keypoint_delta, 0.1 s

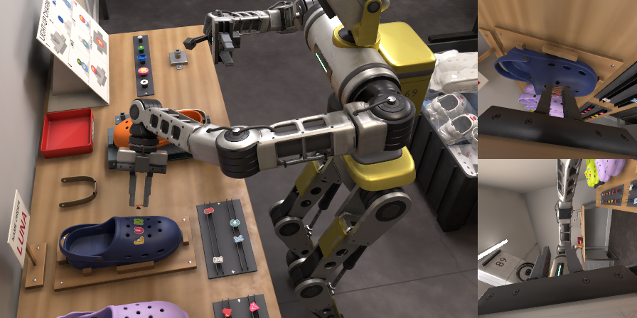R -31 705 1065, 20 -17 -96, -5 98 -19, 28. L -242 913 776, -12 80 -59, 98 20 8, 20. Base. Camera 1830, -1 71 71, 100 1 0

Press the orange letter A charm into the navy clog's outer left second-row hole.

R500500500 L500504497494499499503501501 B500500500
